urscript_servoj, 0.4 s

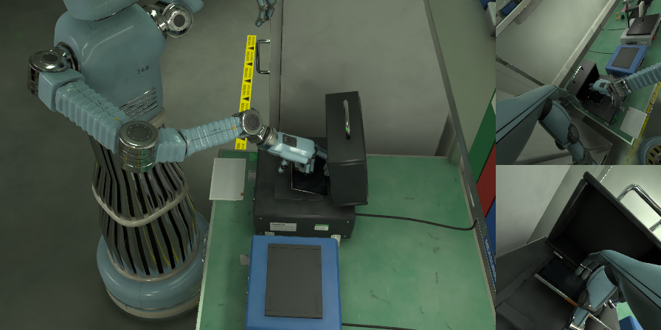R joints 88 13 -86 80 41 -44 63, 531 260 931, 2 1 -100, 71 71 2, 108, tips 14 20 126, 26 145 126, 7 146 125, -9 64 58, -22 63 51. L joints 26 126 35 112 130 -108 63, 269 258 1332, -40 -15 -91, -85 -31 42, 108, tips 16 -23 126, 25 -155 127, 6 -155 127, -11 -156 122, -28 -156 103. Torso joints 412. Camera 1214 -524 2115, -51 43 -75, 66 75 -2
servoj([1.5305, 0.2327, -1.4951, 1.3952, 0.7090, -0.7690, 1.0970]) # right
rq_move(0) # right
set_thumb([0.014, 0.020, 0.126]) # right
set_index([0.026, 0.145, 0.126]) # right
set_middle([0.007, 0.146, 0.125]) # right
set_ring([-0.009, 0.064, 0.058]) # right
set_little([-0.022, 0.063, 0.051]) # right
servoj([0.4552, 2.2067, 0.6034, 1.9463, 2.2635, -1.8768, 1.0910]) # left
rq_move(0) # left
set_thumb([0.016, -0.023, 0.126]) # left
set_index([0.025, -0.155, 0.127]) # left
set_middle([0.006, -0.155, 0.127]) # left
set_ring([-0.011, -0.156, 0.122]) # left
set_little([-0.028, -0.156, 0.103]) # left
set_torso([0.412])

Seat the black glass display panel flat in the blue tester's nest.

servoj([1.5332, 0.2289, -1.5061, 1.3899, 0.7453, -0.7768, 1.0790]) # right
rq_move(34) # right
set_thumb([0.013, 0.019, 0.125]) # right
set_index([0.026, 0.141, 0.127]) # right
set_middle([0.007, 0.141, 0.126]) # right
set_ring([-0.010, 0.065, 0.059]) # right
set_little([-0.021, 0.063, 0.051]) # right
servoj([0.4536, 2.2080, 0.6031, 1.9442, 2.2632, -1.8760, 1.0891]) # left
